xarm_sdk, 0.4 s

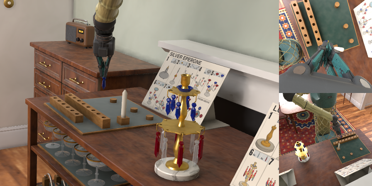R 696 -56 238, 18 30 -94, 85 -53 -1, 2. Base. Camera -111 -1728 657, 49 83 -26, 87 -49 7
arm.set_servo_cartesian([695.9, -56.0, 237.7, -179.7, -20.2, 57.8])
arm.set_gripper_position(11)
base.move(0.0, 0.0, 0.0)

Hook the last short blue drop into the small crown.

arm.set_servo_cartesian([734.4, -151.4, 250.2, -179.9, -19.8, 75.1])
arm.set_gripper_position(0)
